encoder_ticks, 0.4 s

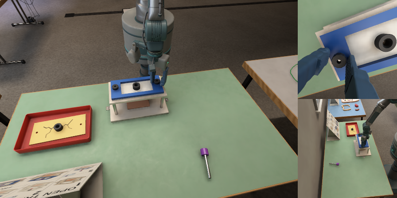R joints 1 36 117 0 27 -151, 508 -6 158, 0 0 -100, -50 -87 0, 38. Torso joints 251. Base. Camera 1069 -74 695, -64 5 -77, 7 100 1
2056,2453,3383,2050,2352,329,38,251,0,0,2048

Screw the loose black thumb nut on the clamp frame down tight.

2058,2460,3369,2051,2361,115,38,251,0,0,2048
